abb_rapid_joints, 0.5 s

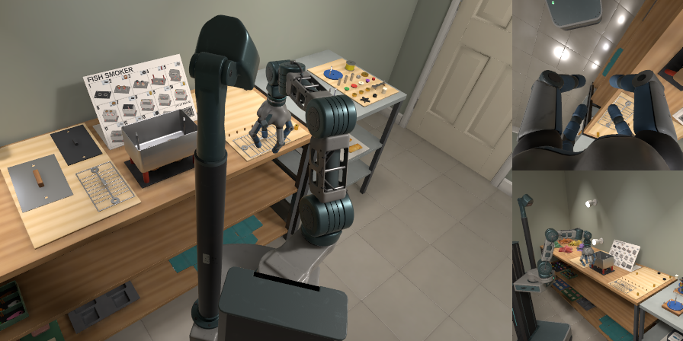R joints 29 -61 12 93 -1 75 -2, 521 124 253, 0 0 -100, 82 57 0, 63, tips 0 -41 158, 41 0 157, 0 41 157, -41 0 158. Torso joints 593. Base. Camera -499 36 1063, 73 9 -68, 20 -98 9
MoveAbsJ [28.7,-61.2,12.1,92.8,-0.8,75.2,-1.7], vmax, fine, tool0;
g_MoveTo 63.1;
Set_thumb [0.0,-40.9,157.8];
Set_index [40.9,0.0,157.3];
Set_middle [0.0,41.2,157.3];
Set_ring [-41.2,0.0,157.7];
Set_torso [593.2];
Set_base [0.0,0.0,0.0];

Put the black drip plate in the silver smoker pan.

MoveAbsJ [28.8,-60.9,12.3,92.6,-1.1,75.2,-1.7], vmax, fine, tool0;
g_MoveTo 62.9;
Set_thumb [0.0,-40.8,157.9];
Set_index [41.2,0.0,157.2];
Set_middle [0.0,41.7,157.3];
Set_ring [-41.9,0.0,157.6];
Set_base [-100.7,-7.8,9.2];
